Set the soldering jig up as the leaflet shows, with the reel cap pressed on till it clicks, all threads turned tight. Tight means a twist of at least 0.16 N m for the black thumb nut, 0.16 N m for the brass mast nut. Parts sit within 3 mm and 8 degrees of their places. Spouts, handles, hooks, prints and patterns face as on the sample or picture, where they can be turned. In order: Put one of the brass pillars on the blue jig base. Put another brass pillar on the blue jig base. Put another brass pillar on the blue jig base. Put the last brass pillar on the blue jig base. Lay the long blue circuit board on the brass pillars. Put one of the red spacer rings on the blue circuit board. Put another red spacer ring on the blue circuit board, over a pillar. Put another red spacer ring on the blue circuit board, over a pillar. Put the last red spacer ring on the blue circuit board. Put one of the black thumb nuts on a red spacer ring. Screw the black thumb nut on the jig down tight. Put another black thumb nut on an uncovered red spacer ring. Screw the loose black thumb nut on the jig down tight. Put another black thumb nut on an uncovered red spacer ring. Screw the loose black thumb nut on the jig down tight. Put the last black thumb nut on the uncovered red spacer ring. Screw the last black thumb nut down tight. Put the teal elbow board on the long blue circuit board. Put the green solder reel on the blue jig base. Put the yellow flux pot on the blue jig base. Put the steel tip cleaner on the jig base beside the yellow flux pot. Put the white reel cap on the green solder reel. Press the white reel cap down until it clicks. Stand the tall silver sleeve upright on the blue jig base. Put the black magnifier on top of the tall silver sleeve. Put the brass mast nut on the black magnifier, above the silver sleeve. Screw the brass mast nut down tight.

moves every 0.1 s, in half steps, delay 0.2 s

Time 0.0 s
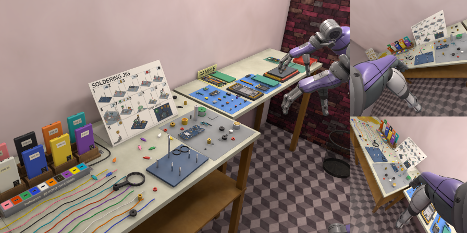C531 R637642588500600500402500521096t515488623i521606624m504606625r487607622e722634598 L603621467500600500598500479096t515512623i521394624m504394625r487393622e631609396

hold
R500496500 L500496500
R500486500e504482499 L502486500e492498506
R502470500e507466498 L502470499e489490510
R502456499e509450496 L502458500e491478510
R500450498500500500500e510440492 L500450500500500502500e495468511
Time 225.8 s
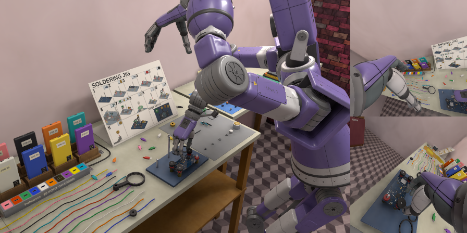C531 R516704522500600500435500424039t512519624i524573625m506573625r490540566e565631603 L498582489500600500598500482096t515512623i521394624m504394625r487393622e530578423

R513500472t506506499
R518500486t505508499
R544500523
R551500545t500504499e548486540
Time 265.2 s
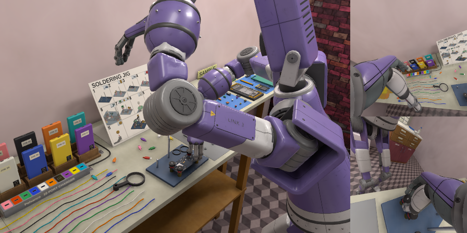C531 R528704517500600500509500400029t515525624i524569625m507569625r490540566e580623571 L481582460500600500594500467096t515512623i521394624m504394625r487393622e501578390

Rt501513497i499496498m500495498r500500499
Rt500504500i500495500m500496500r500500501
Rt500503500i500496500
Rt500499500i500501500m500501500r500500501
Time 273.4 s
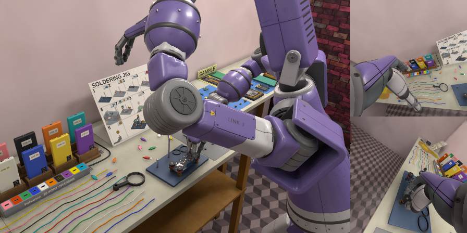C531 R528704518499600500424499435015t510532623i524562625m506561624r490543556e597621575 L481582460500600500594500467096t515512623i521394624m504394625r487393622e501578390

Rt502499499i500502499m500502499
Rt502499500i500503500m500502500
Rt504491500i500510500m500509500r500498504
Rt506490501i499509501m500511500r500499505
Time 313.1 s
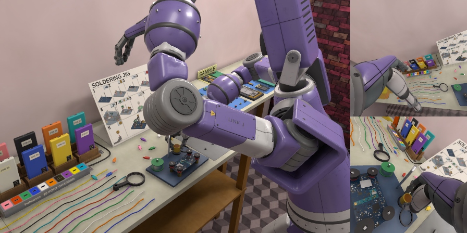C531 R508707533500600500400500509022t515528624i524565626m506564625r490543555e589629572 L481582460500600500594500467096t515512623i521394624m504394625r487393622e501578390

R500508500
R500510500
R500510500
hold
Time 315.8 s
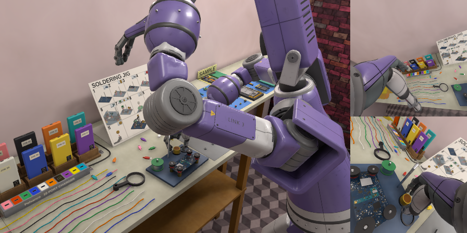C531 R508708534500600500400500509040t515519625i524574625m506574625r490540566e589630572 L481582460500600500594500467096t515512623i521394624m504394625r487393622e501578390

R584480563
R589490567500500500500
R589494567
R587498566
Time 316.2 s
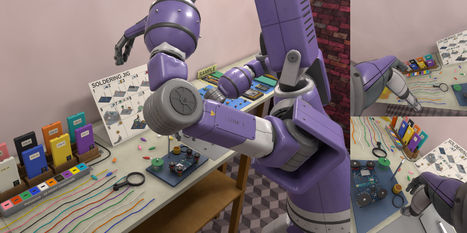C531 R520701543500600500400500509048t515515625i524578625m506578625r490540566e605622575 L481582460500600500594500466096t515512623i521394624m504394625r487393622e501578390

R589500568
R589502568
R587502568e574464475
R590502569e567466471
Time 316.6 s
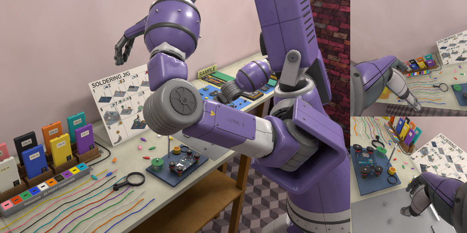C531 R539700557500600500400500509048t515515625i524578625m506578625r490540566e625614572 L481582460500600501594500467096t515512623i521394624m504394625r487393622e501578390

R587504564e549458475
R579504558e525452483
R559502547e504456493
R543502535e503472495
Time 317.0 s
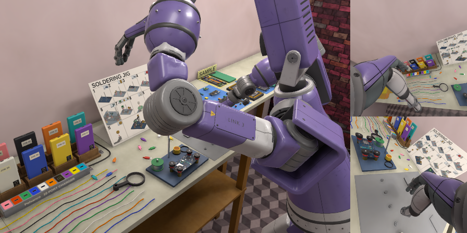C531 R557700570500600500400500509048t515515625i524578625m506578625r490540566e639606567 L481582460500600500594500467096t515512623i521394624m504394625r487393622e501578390

R539502534e517492490
R543502535e538512480
R556504542500500500500e550528473
R566508549
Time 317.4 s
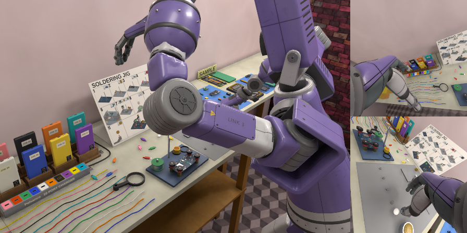C531 R568701579500600500400500509048t515515625i524578625m506578625r490540566e641599565 L481582460500600500594500467096t515512623i521394624m504394625r487393622e501578390

R558512541
R537512527
R517508514
hold
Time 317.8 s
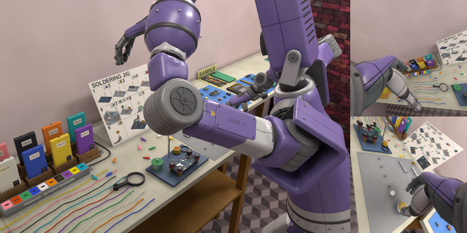C531 R580703588500600500400500509048t515515625i524578625m506578625r490540566e652607558 L481582460500600500594500467096t515512623i521394624m504394625r487393622e501578390

hold
R500502498
R499512496
R498524493
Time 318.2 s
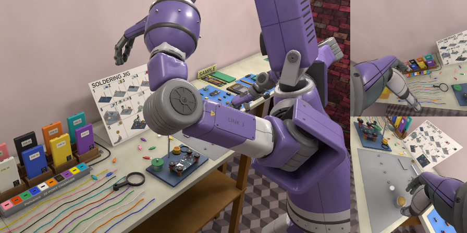C531 R582703590500600500400500509048t515515625i524578625m506578625r490540566e652607558 L481582460500600500594500467096t515512623i521394624m504394625r487393622e501578390

R497530495
R499530498t500504500i500497500m500497500
R500528498t500510500i500492500m500492500
R500524498t500505500i500494500m500495500
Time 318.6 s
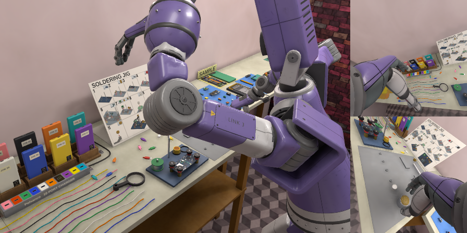C531 R581708589500600500400500509048t515515625i524578625m506578625r490540566e651609559 L481582460500600500594500467096t515512623i521394624m504394625r487393622e501578390

R500514500t501507499i499498500m500498499r500500499
Rt500501500i500499500m500498500r500500501
R500502500t500504500i500496500m500495500
Rt500503500m500496500r500500501
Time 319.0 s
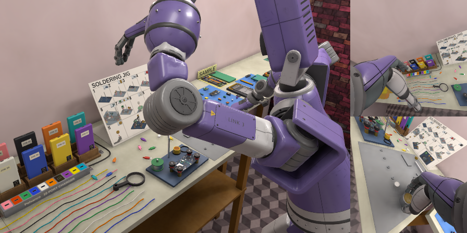C531 R581712588500600500400500509034t515523624i524572625m506572625r490540565e649612560 L481582460500600500594500467096t515512623i521394624m504394625r487393622e501578390

R500500500t500501500i500496500m500496500e508508494
Rt501507498i499498499m500498499r500500499e510516492
Rt501515496i499495499m500495498r500500497e515520487
Rt502522494i499492498m500492497e513520489
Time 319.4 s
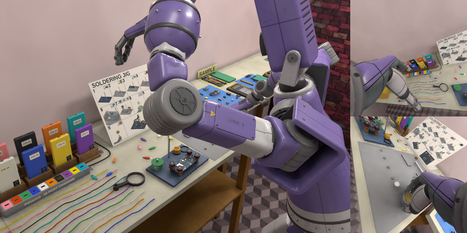C531 R581712588500600500400500509031t515524625i524570625m506569625r490540566e651614559 L481583460500600500594500467096t515512623i521394624m504394625r487393622e501578390

Rt502519495i499491498r500500497
R498496500t501519495i499490498m500491497r500500497
R497484497t501518495r500500497
R493466496500502500500r500500497
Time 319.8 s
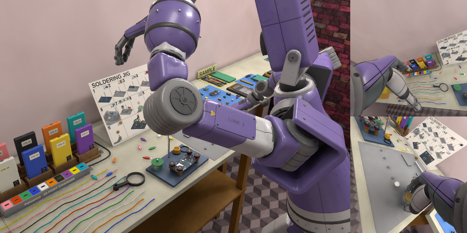C531 R581712588500600500400500509028t515527624i524570625m506569625r490540563e652616558 L481582460500600500594500467096t515512623i521394624m504394625r487393622e501578390

R483466486500506500500r500500497
R469476476500510500500e485466513
R458482469500512500500r500501497e468460523
R456486469500512500500e459458527
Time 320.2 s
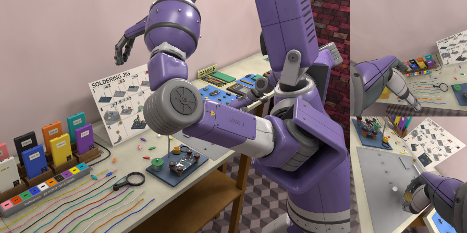C531 R579707586500600500401500512028t515526624i524570625m506569625r490540559e653612558 L481582460500600500594500467096t515512623i521394624m504394625r487393622e501578390

R462492468498510500500e468470521
R464494471498508501500r500501499e485498511
R469494476500508502500e502518500
R471498477500510500500e507526498
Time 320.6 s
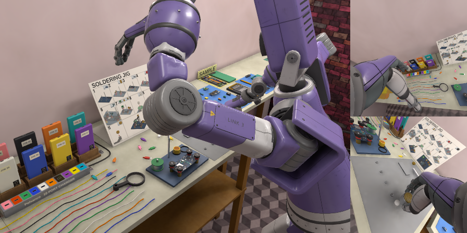C531 R571704580501600500402501519028t515526624i524570625m506569625r490541557e646605562 L481582460500600500594500466096t515512623i521394624m504394625r487393622e501578390

R470496478500510500500e500526500
R458496469500512500500e492526506
R437496452500516500500e473532518
R418494439500522500500e440528535
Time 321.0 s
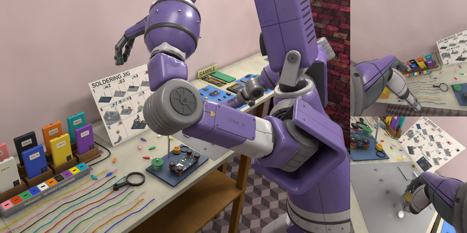C531 R564703576500600500403500526028t515526624i524570625m506569625r490542556e646609563 L481582460500600500594500467096t515512623i521394624m504394625r487393622e501578390

R411494435500524500500e411516545
R411496433500524500500e390510546
R410498431500524502500e375514540
R410500431500524502500e365518530
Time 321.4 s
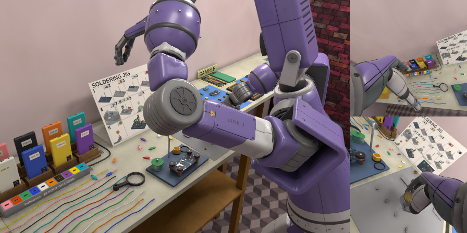C531 R548703563501600500408501539028t515526624i524570625m506569625r490542556e635614569 L481582460500600500594500467096t515512623i521394624m504394625r487393622e501578390

R410502431500524500500
R413504432500524500500
R417506435500524500500
R431510446500520500500e383522482
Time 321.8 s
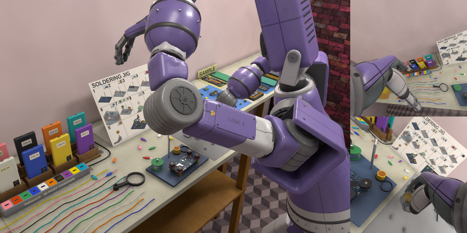C531 R527703547500600500417500556028t515526624i524570625m506569625r490542556e600619575 L481582460500600500594500467096t515512623i521394624m504394625r487393622e501578390

R453516464500512500500
R476518482500506500500
R492510492
hold
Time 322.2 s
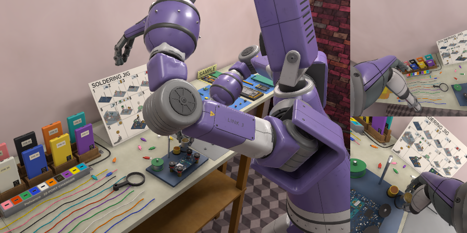C531 R517705540500600500423500564028t515526624i524570625m506569625r490542556e584622572 L481583460500600500594500467096t515512623i521394624m504394625r487393622e501578390

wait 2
R502502500
R502506499
R502508499
R502510499
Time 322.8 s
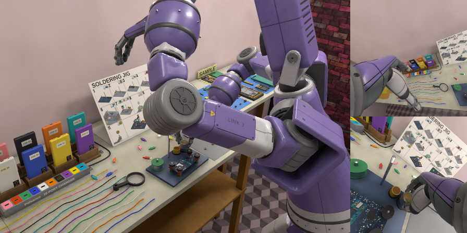C531 R516706539500600500424500564028t515526624i524570625m506569625r490542556e582623572 L481582460500600500594500467096t515512623i521394624m504394625r487393622e501578390

R502510499
R502510499
R500508500
R500508500
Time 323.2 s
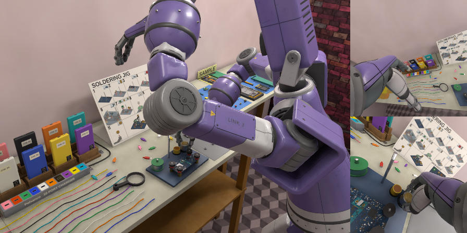C531 R517708539500600500424500564028t515526624i524570625m506569625r490542556e582624571 L481582460500600500594500467096t515512623i521394624m504394625r487393622e501578390

R500508500
hold
hold
hold
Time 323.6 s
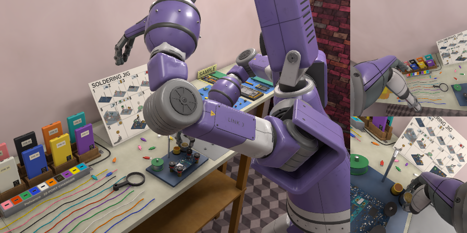C531 R517710539500600500424500564028t515526624i524570625m506569625r490542556e582625571 L481582460500600500594500467096t515512623i521394624m504394625r487393622e501578390

Rt501510498i499494499m500495499
Rt500501500i500499500m500499500
Rt500499500i500501500m500501500
Rt500499500i500502500m500502500
Rt500499500i500502500m500502500
Rt500498500i500503500m500503500
Rt500492500i500506500m500506500r500499503
Rt500493500i500505500r500499505
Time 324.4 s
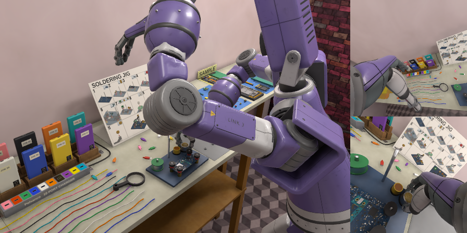C531 R517710539500600500424500564033t515524624i524572626m506571625r490542556e582625571 L481582460500600500594500467096t515512623i521394624m504394625r487393622e501578390

Ri499503500r500499505
Rr500499506
Rr500499505
hold
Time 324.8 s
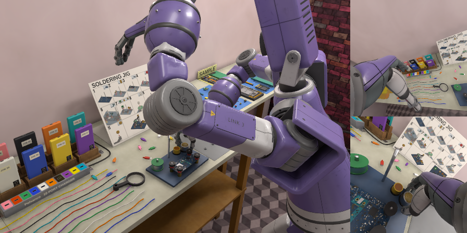C531 R517710539500600500424500564045t515517624i524577626m506577625r490541561e582625571 L481582460500600500594500467096t515512623i521394624m504394625r487393622e501578390

R500490500
R502474500
R516462512t500505500i500495500m500495500
R543464535
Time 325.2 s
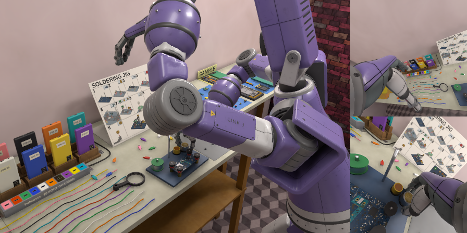C531 R517710539500600500423500564046t515517624i523578626m506577625r490540566e582625571 L481582460500600500594500467096t515512623i521394624m504394625r487393622e501578390

R567474553t500505500i500495500m500495500e594468520
R584486563t500504500i500495500m500496500
R587492564t500501500i500499500m500499500
R589498565t501507499i500496499m500497499r500500499
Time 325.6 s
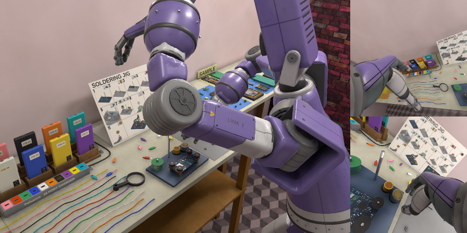C531 R524703545500600500424500565036t515521624i523573626m506572625r490540566e594620574 L481582460500600500594500467096t515512623i521394624m504394625r487393622e501578390

R590500563t500499500i500499500m501500500r500500501
R590502563t500507499i500496499m500497499r500500499
R592502563t500499501i500500501m500500501r500500501
R590504561t500505500i500498500m500498500r500500499
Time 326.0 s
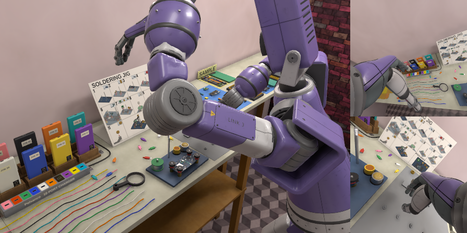C531 R543702558500600500423500564029t515526624i523569625m506569625r490540565e620616573 L481582460500600501594500467096t515512623i521394624m504394625r487393622e501578390

R589504558t500498501i500501501m500500501r500500501e593478454
R587506558t500498500
R575508549i500501500m500501500
R554512533
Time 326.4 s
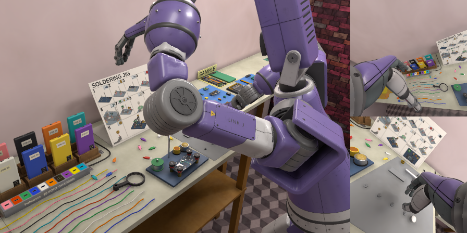C531 R562702570500600500423500564025t515528624i523568625m507568625r490540565e641611565 L481582460500600501594500467096t515512623i521394624m504394625r487393622e501578390

R532512520
hold
hold
hold
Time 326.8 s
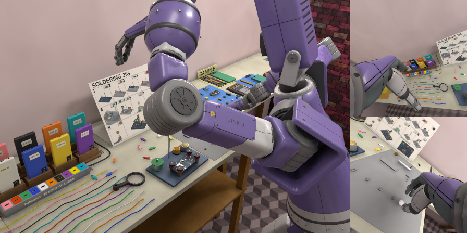C531 R574705578500600500423500564029t515525624i523569625m506569625r490540566e650608560 L481582460500600500594500467096t515512623i521394624m504394625r487393622e501578390

R499512498
R497526495
R495532495502500500500
R497532497t500503500i500497500m500498500
